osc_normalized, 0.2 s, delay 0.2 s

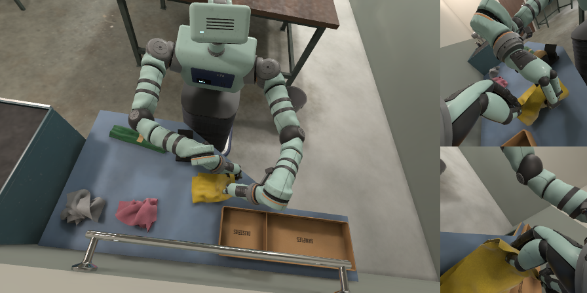R 564 137 129, 13 15 -98, -7 99 14, 0, tips 13 36 102, 18 47 105, 4 48 104. L 626 140 163, -17 0 -98, -4 100 0, 0, tips 14 -37 102, 17 -44 103, 3 -46 104. Base. Camera 810 32 875, -44 5 -90, -11 99 11

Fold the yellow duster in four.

[-0.002, 0.017, -0.071, 0.000, 0.000, 0.000, 1.00, 0.000, 0.000, 0.000, 0.000, 0.000, 0.000, 0.000, 0.000, 0.000, 0.000, 0.014, -0.073, 0.000, 0.000, 0.000, 1.00, 0.000, 0.000, 0.000, 0.000, 0.000, 0.000, 0.000, 0.000, 0.000, 0.000, 0.000, 0.000]
